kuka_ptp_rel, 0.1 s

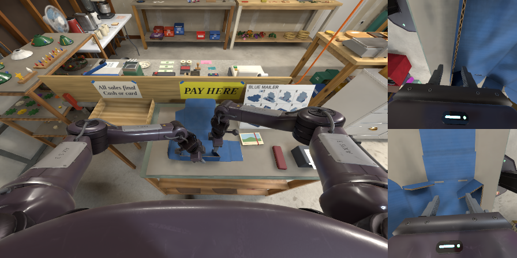R joints 72 26 -101 78 -68 -12 51, 487 -123 91, -1 0 -100, -100 0 1, 64. L joints 63 21 -102 85 -44 -10 55, 417 -54 72, 0 -42 -91, 100 -2 0, 45. Torso joints 874. Base. Head 0 55. Camera 128 -1 774, 57 0 -82, 0 -100 0

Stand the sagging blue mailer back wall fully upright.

R: GRIP(64.2)
L: PTP_REL {A1 -1.11, A2 -1.51, A3 -0.39, A4 -2.63, A5 1.03, A6 0.31, A7 -1.06}
L: GRIP(15.8)
